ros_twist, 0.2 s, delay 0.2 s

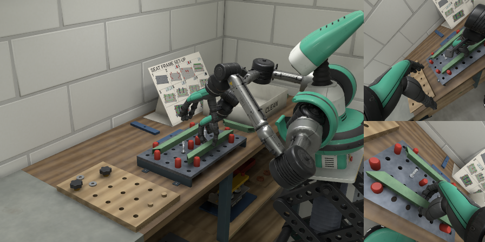R 425 174 83, -14 1 -99, 98 -12 -14, 20, tips 15 30 124, 24 65 125, 6 65 125, -10 43 56, -22 42 51. L 360 383 270, 0 0 -100, -97 24 0, 96, tips 15 12 123, 21 -106 124, 4 -106 125, -13 -107 122, -28 -104 102. Base. Camera -186 1499 804, 45 -80 -40, -87 -49 1

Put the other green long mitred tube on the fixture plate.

right_twist: {linear: {x: -0.002, y: 0.000, z: -0.024}, angular: {x: 0.00, y: 0.00, z: 0.00}}
right_gripper: {position: 0.005}
right_thumb: {thumb_x: 0.000, thumb_y: 0.000, thumb_z: 0.000}
right_index: {index_x: 0.000, index_y: 0.000, index_z: 0.000}
right_middle: {middle_x: 0.000, middle_y: 0.000, middle_z: 0.000}
right_ring: {ring_x: 0.000, ring_y: 0.000, ring_z: 0.000}
right_little: {little_x: 0.000, little_y: 0.000, little_z: 0.000}
left_twist: {linear: {x: 0.000, y: 0.000, z: 0.000}, angular: {x: 0.00, y: 0.00, z: 0.00}}
left_gripper: {position: 0.096}
left_thumb: {thumb_x: 0.000, thumb_y: 0.000, thumb_z: 0.000}
left_index: {index_x: 0.000, index_y: 0.000, index_z: 0.000}
left_middle: {middle_x: 0.000, middle_y: 0.000, middle_z: 0.000}
left_ring: {ring_x: 0.000, ring_y: 0.000, ring_z: 0.000}
left_little: {little_x: 0.000, little_y: 0.000, little_z: 0.000}
cmd_vel: {linear: {x: 0.000, y: 0.000}, angular: {z: 0.00}}
